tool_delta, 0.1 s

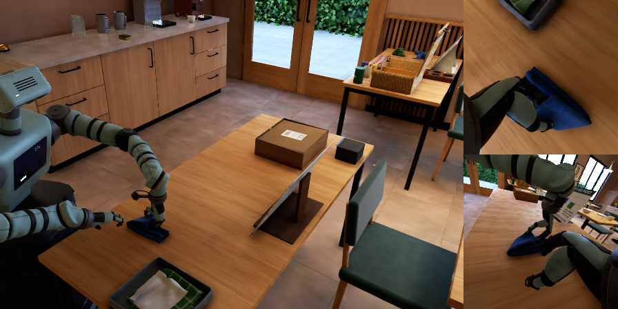R -404 861 991, -6 86 50, 96 -8 25, 54, tips 8 6 104, 17 76 105, 4 70 105. L -287 920 1084, -56 73 39, -60 -68 41, 28, tips 7 -12 104, 18 -56 105, 3 -50 105. Base. Camera 968, 1 50 87, 100 -2 0

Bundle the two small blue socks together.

R500500500500500500499t500499499m500500500 L499500498500500500501t500500500i500500500m500500500 B500500500
